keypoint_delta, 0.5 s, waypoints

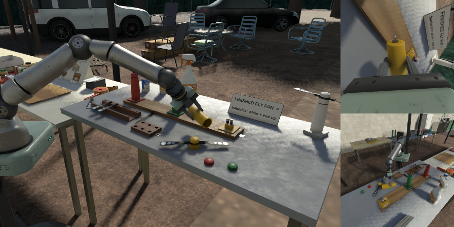R 114 474 1053, 58 78 23, 72 -63 30, 44. Base. Camera 566, 0 41 91, 100 0 0

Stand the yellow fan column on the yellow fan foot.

R529482491553452546530458478 B500500500
